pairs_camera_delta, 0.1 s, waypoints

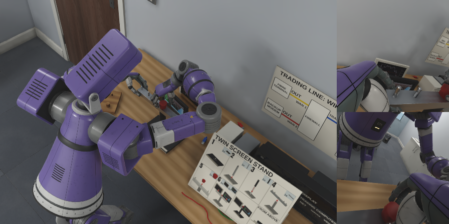R -22 -37 1722, -4 63 77, -99 10 -13, 43, tips 15 18 124, 23 76 125, 6 76 125, -10 40 66. L -128 -99 1816, 56 82 9, -71 53 -47, 28, tips 15 -25 124, 21 -68 125, 3 -68 125, -12 -63 121. Base. Camera 2320, 3 -64 -77

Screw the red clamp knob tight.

R: position x=-2 y=+0 z=+1 rotation rx=+0.9 ry=-26.4 rz=-32.3 grip=-10 thumb thumb_x=+0 thumb_y=+5 thumb_z=+0 index index_x=+0 index_y=-4 index_z=+0 middle middle_x=+0 middle_y=-6 middle_z=+0 ring ring_x=+0 ring_y=+0 ring_z=+0 | L: position x=+0 y=+1 z=+0 rotation rx=+0.1 ry=-0.1 rz=+0.3 grip=-15 thumb thumb_x=+1 thumb_y=-9 thumb_z=-2 index index_x=-1 index_y=+5 index_z=-1 middle middle_x=+0 middle_y=+4 middle_z=-1 ring ring_x=+0 ring_y=-1 ring_z=+0 | base forward=+0 left=+0 turn_left=+0.0
